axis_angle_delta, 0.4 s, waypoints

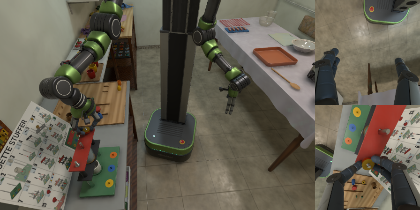R 705 -246 232, 14 -14 -98, 72 -67 20, 21, tips 0 -20 145, 12 17 146, -12 19 147. L 170 390 24, 0 0 -100, -100 0 0, 126, tips 0 75 145, 12 -74 147, -12 -74 147. Base. Camera 1054 168 809, -68 -20 -70, -26 97 -2

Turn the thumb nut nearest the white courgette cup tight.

right position: 0.2 0.1 0.0; rotation: 0.01 -0.01 -1.00 61.5; gripper: 0.6; thumb: 0.0 1.2 -0.4; index: 0.0 -0.6 -0.2; middle: 0.0 -0.8 -0.3
left position: 0.0 0.0 0.0; rotation: 0.02 -1.00 0.04 0.1
base: 0.0 0.0 0.0
